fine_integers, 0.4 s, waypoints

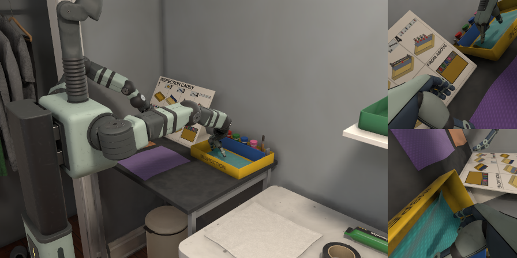R 670 -28 31, 24 -13 -96, 18 98 -9, 60, tips 13 -10 103, 13 89 104, 5 36 62, -8 34 56. L 543 228 81, 2 -14 -99, -99 14 -4, 65, tips 12 0 104, 18 -78 105, 3 -78 105, -11 -79 102. Base. Camera -388 -1096 757, 60 70 -38, 76 -65 0
67029,-2766,3124,2408,28777,-1690,6047,1265,-1047,10320,1299,8897,10384,480,3622,6248,-839,3406,5577,54338,22839,8140,20040,-23104,1779,6540,1238,-17,10435,1796,-7826,10531,296,-7808,10503,-1083,-7874,10225,0,0,0

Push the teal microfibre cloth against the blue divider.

66798,-2826,3017,2421,28791,-1692,6069,1234,-1022,10312,1274,8882,10408,484,3668,6244,-842,3408,5569,54325,22844,8141,20039,-23105,1781,6545,1241,16,10431,1791,-7847,10528,301,-7829,10503,-1078,-7895,10223,-4,-6,-2
